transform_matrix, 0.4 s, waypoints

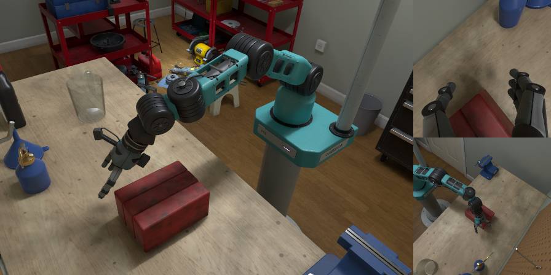R 767 18 128, 52 -23 -82, -59 -80 -15, 90, tips 0 -53 122, 19 51 123, 0 51 123, -19 51 123. Camera 955 619 773, -49 -59 -64, -79 61 4
matrix: 0.619 -0.589 0.520 0.767 -0.560 -0.795 -0.234 0.018 0.551 -0.147 -0.822 0.128; gripper: 0.090; thumb: 0.000 -0.053 0.122; index: 0.019 0.051 0.123; middle: 0.000 0.051 0.123; ring: -0.019 0.051 0.123

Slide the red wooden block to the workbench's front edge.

matrix: 0.622 -0.585 0.521 0.766 -0.557 -0.798 -0.231 0.030 0.551 -0.146 -0.822 0.081; gripper: 0.089; thumb: 0.000 -0.052 0.122; index: 0.019 0.052 0.124; middle: 0.000 0.052 0.124; ring: -0.019 0.052 0.124
